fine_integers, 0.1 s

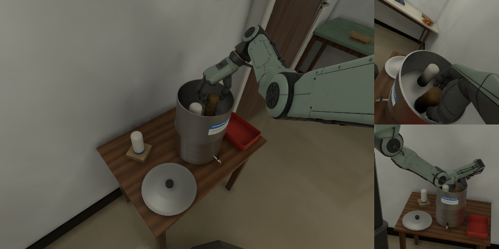R 672 -39 912, 0 0 -100, 0 100 0, 56, tips 19 19 148, 31 94 150, 8 93 150, -13 50 71. Base. Camera 101 247 1434, 64 -21 -74, -23 -97 7
67157,-3883,91167,-48,-31404,61,5565,1903,1870,14821,3059,9410,14970,799,9280,14963,-1339,5016,7071,0,0,0

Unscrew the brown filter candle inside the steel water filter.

67162,-3887,91155,-4552,-31066,57,5649,1903,1870,14921,3059,9310,14970,795,9390,14959,-1339,4816,7871,-6,0,-2
